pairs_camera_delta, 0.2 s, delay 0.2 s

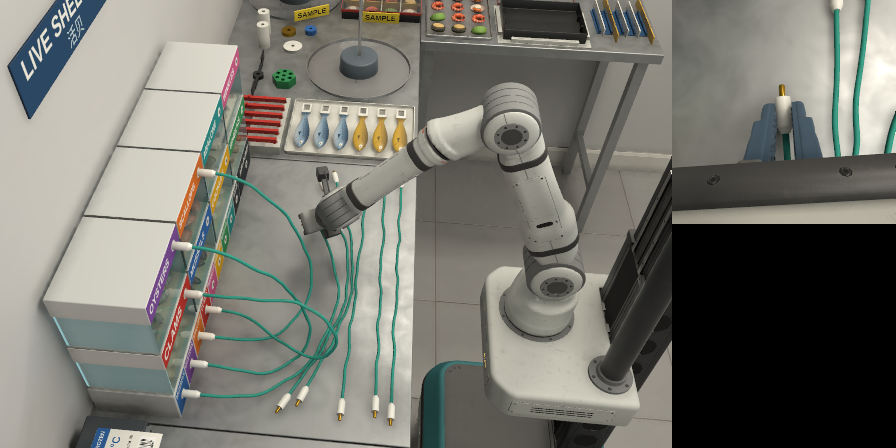R -41 -3 1569, -22 13 97, 92 -29 25, 13. Base. Camera 1181, 1 -68 -73

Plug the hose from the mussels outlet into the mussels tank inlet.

position x=+38 y=-3 z=-91 rotation rx=+4.9 ry=-7.0 rz=-15.0 grip=-13
